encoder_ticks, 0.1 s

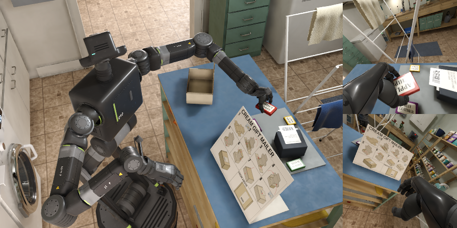R joints 57 65 -40 131 73 -74 30, 397 -202 260, 6 9 -99, 86 49 10, 44, tips 15 18 124, 21 76 125, 4 76 126, -12 77 122, -27 79 109. L joints 89 56 -99 82 49 -76 117, 587 452 154, 30 -7 -95, -26 -97 0, 35, tips 15 -11 124, 14 -78 125, 6 -45 63, -10 -43 56, -22 -42 50. Torso joints 375. Base. Camera 791 -813 1412, -35 59 -73, 88 48 -4
2693,2791,1589,3536,2879,1203,2386,44,15,18,124,21,76,125,4,76,126,-12,77,122,-27,79,109,3057,2683,924,2982,2606,1188,3375,35,15,-11,124,14,-78,125,6,-45,63,-10,-43,56,-22,-42,50,375,0,0,2048

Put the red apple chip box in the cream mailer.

2692,2789,1588,3533,2877,1203,2384,44,15,17,124,21,76,125,4,76,126,-12,77,122,-27,79,109,3082,2829,909,3203,2592,1253,3286,20,16,-34,121,17,-56,120,6,-45,63,-10,-43,55,-22,-42,50,375,0,0,2048
